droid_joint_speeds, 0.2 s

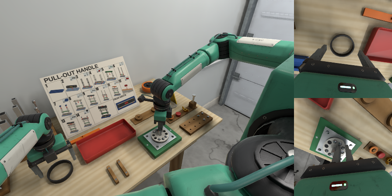R joints 83 15 -104 103 79 -76 51, 481 23 52, 0 -1 -100, 63 -77 1, 16. L joints 80 62 -98 89 86 -72 26, 595 446 47, 0 -1 -100, -4 -100 1, 106. Torso joints 608. Base. Camera 103 403 598, 64 -51 -58, -64 -77 -2

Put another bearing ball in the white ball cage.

[0.10, 0.03, 0.10, 0.08, 0.11, -0.10, 0.01, 0.86, 0.00, 0.00, 0.00, 0.00, 0.00, 0.00, 0.00, 0.04, 0.000, 0.000, 0.000, 0.00]
